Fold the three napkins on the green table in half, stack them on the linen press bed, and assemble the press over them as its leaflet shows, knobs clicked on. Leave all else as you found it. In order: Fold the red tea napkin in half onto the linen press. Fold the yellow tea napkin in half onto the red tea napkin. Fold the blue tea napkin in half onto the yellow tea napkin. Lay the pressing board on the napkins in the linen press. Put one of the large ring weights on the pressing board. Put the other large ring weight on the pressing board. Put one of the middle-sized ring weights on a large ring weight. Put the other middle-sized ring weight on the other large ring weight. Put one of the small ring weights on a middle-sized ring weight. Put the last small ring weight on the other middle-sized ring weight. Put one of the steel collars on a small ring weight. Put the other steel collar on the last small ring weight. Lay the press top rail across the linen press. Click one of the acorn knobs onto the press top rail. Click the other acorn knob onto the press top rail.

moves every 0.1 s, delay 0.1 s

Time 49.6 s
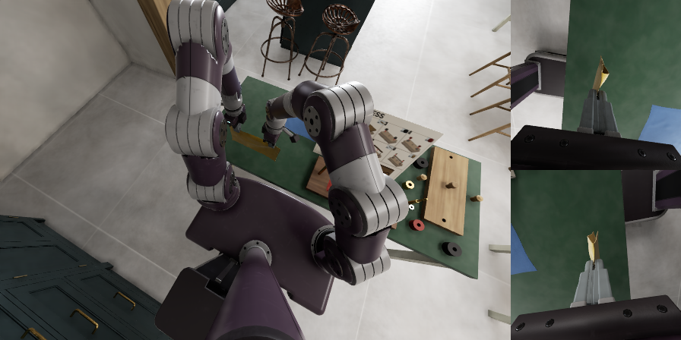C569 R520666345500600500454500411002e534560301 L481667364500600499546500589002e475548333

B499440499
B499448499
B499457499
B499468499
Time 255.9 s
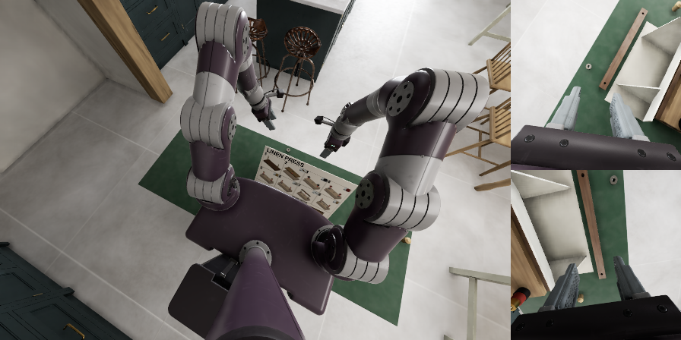C569 R578667338499600499545501589054e570552298 L523666370546588494488499401046e487553339

R501536500 L522535502
R500541500 L524536501
R500543499 L524535501
R500543499 L523534501
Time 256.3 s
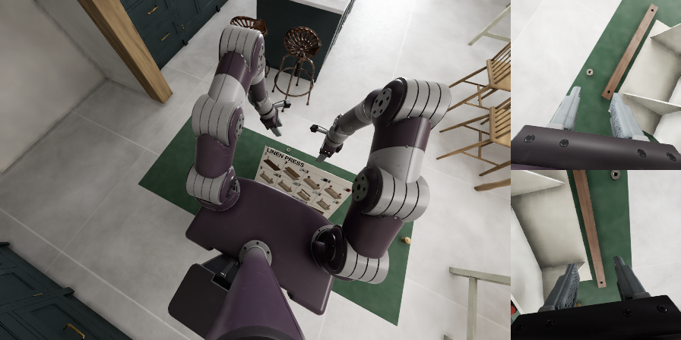C569 R579683339499600499545501589054e572563305 L533681371546588494488499401046e495565346

R500542498 L523533501
R499543498 L523534500
R499542498 L523534501
R498539497 L521536501
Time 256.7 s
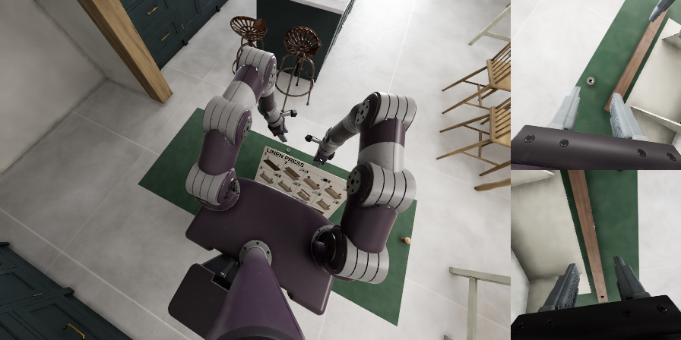C569 R579701338499600499545501589054e573577312 L542696372546589494488499401046e503579349

R498535495 L520538500
R497531493 L518539499
R497527493 L516538499
R497520494 L512530499
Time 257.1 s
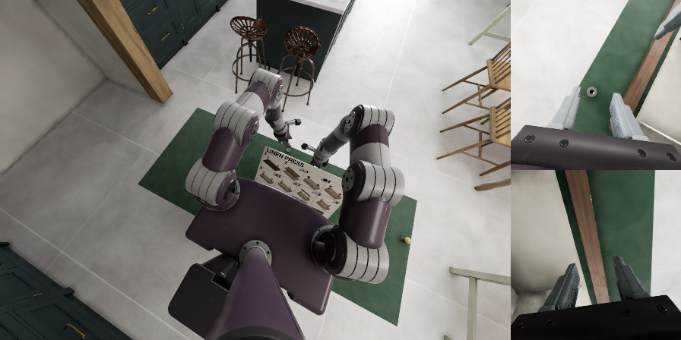C569 R578716337500600499545501589054e573591316 L550712372546589494488499401046e509595351

R498514495 L508522499
R498507497 L504510500
hold
hold
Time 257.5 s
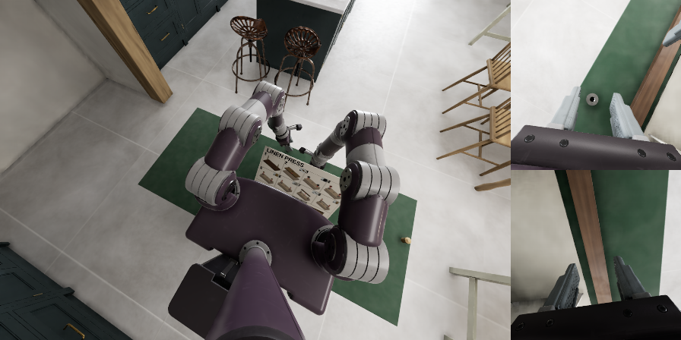C569 R577721335500600499545501589054e573597317 L553720372546588494488500401046e512605351

hold
R500500499 L500501499
R500502499501501500500 L500503499
R500504499501501500495 L499505499500500499497
R500505499 L499505499
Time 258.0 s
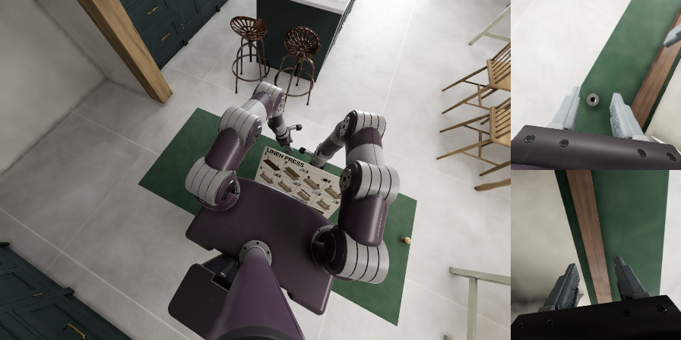C569 R577722335500600500545500589054e573597317 L553721372546588495488500401046e512606351

R500505499 L499505499500500500500
R500504499 L500504499
R500505499500500499496 L500505498
R500505499 L500505499
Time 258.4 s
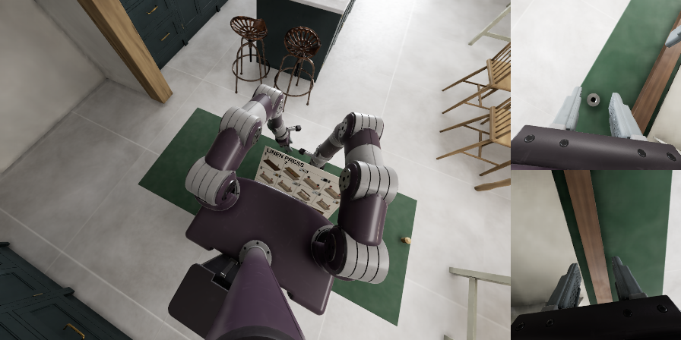C569 R577724335500600500545500589049e573600317 L553723372547588494488500401043e512609351

R500504499 L499505499
R500504500501500500500 L499505499
R499505499 L500505499
R499505499 L500505499
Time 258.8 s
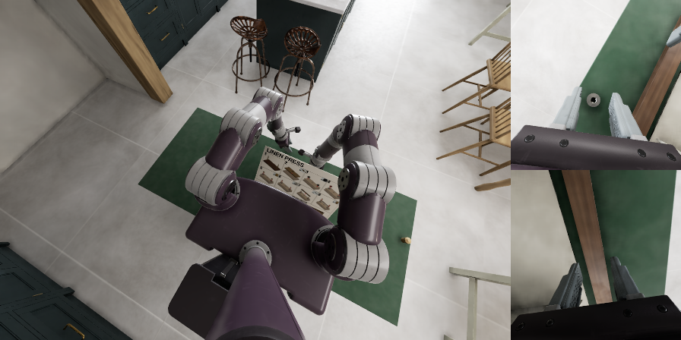C569 R577726336500600501545499589045e573602317 L553726372547588494488500401043e512611351

R500504499 L500505499
R500504499 L499505499
R500505499 L500504499
R500505499 L500504499
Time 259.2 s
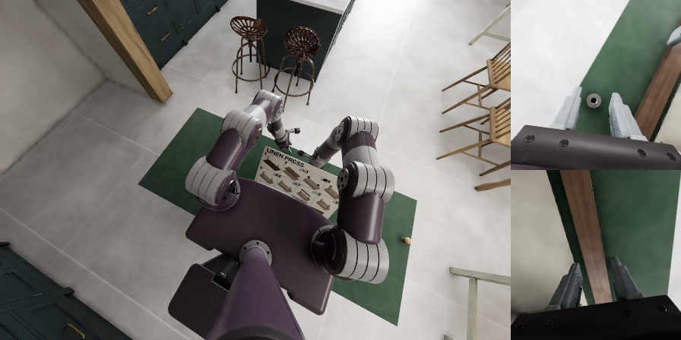C569 R577729336500600501545499589045e573604317 L553728372547588494488500401043e511614351

R500505499 L499505499
R500504499 L499505499
R500505499 L500505499
R499505499 L500505499
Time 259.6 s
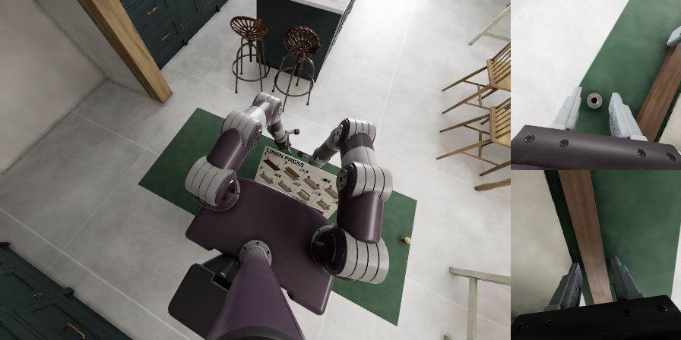C569 R577731336500600501545499589045e573606317 L553731373547588494488500401043e511616351

R499504499 L500504498
L500502499
hold
R500499499
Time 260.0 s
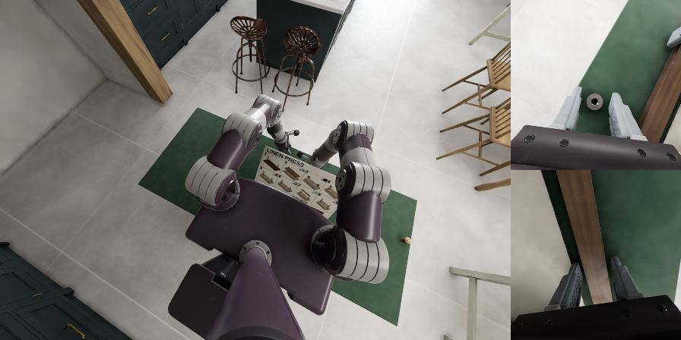C569 R577733335500600501545499589045e573608317 L553733372547588494488500401043e511618350

hold
R500499499500500500460 L499499499500500500460
R500499499500500500460 L499499499500500500460
R500499499500500500468 L500499499500500500460
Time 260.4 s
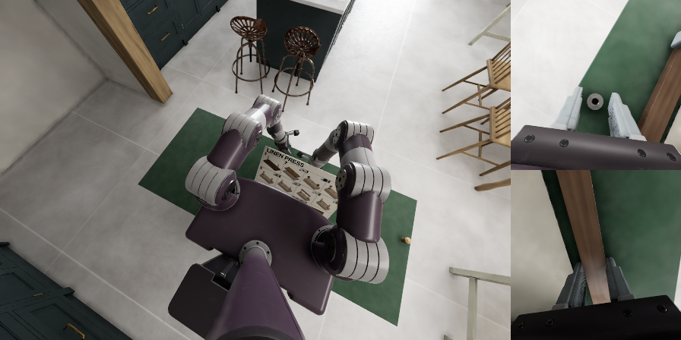C569 R577733335500600501545499589032e573608317 L553733373547588494488500401026e511618350

hold
hold
hold
L499498498
hold
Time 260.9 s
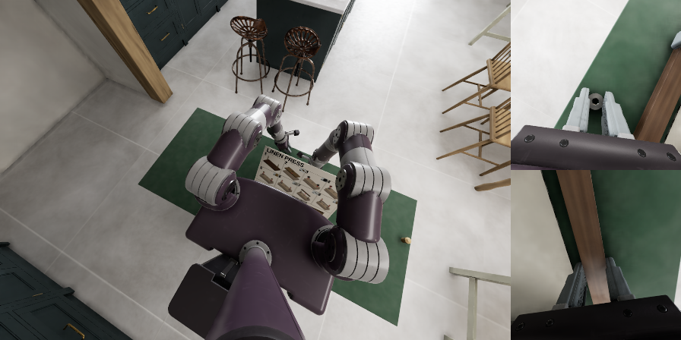C569 R577733335500600501545499589032e573608317 L553733373547588494488500401022e511619350

hold
R499499500 L500499499
hold
hold
R500498499 L499498499
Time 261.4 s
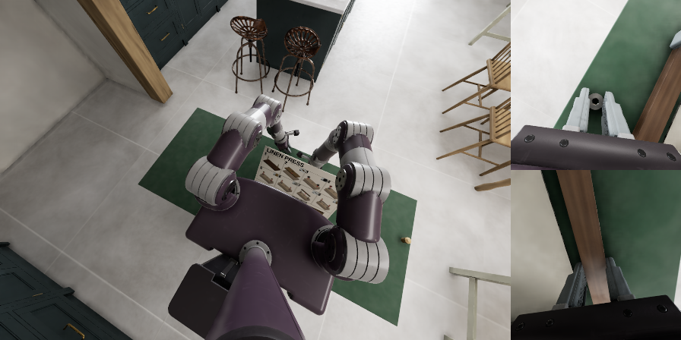C569 R577733336500600501545499589032e573608317 L553733372547588494488500401022e511618350

R500493499 L498491499
R500486499 L497482499
R500479500 L495472499
R500475500499500500500 L492466499
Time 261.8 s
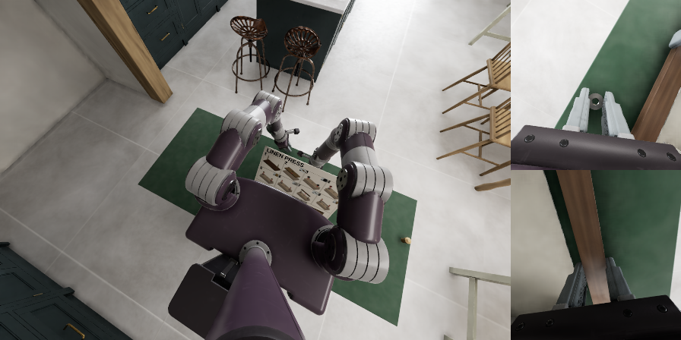C569 R577729336500600501545499589032e573606317 L552728372547588495488500401022e511615350

R501473501 L489464500
R501474502 L487464500
R502475503 L486465499
R502475503 L484465500
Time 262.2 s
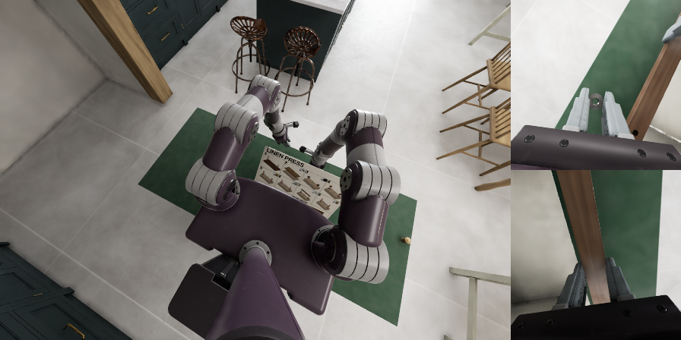C569 R577719337500600500545500589032e573596317 L548714373547588495488501401022e508600351

R502474503 L483465500
R501472502 L483465499
R501469501 L482466498
R500465501 L482468498
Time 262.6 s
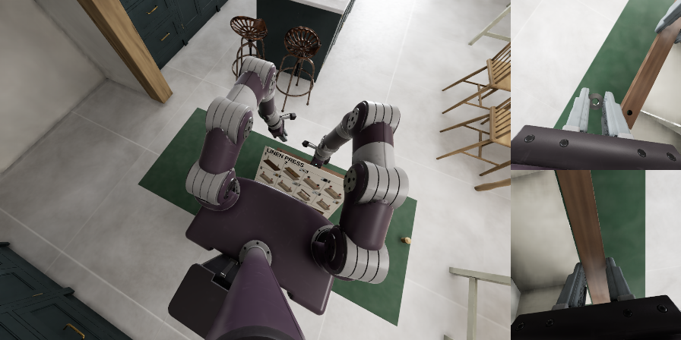C569 R578708338500600500545500589032e573587315 L541699374547588495488501401022e503586351

R500463500 L482469498
R500462500 L481470498
R500463499 L481471497
R500462499 L481471498
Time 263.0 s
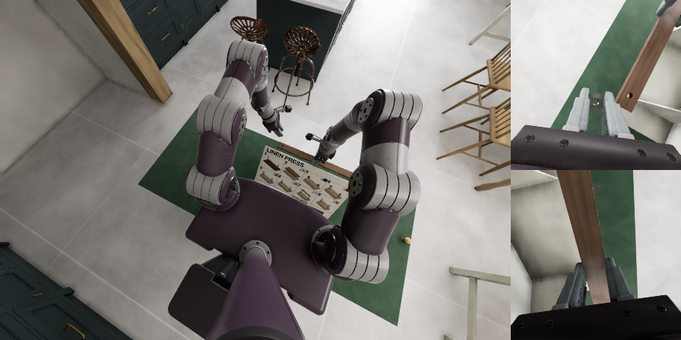C569 R578693338500600500545500589032e572574310 L534687374547588495488500401022e497574349

R500462499 L482471498
R500462499 L482470498
R500463498 L482469497
R499464498 L481468497
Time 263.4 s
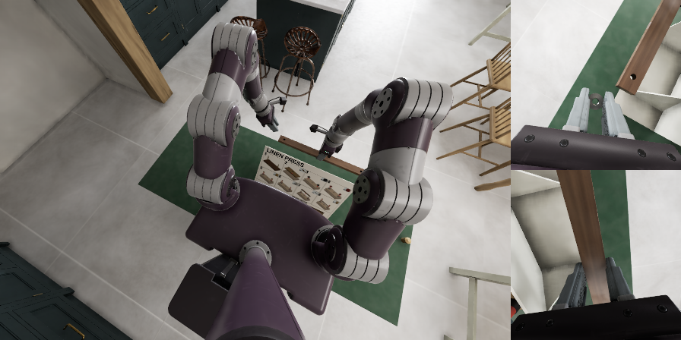C569 R578677338500600500545500589032e571562304 L526675373547588495488500401022e491564345

R498467496 L481467496
R498471495 L482467496
R498474494 L482466497
R497477493 L483468497
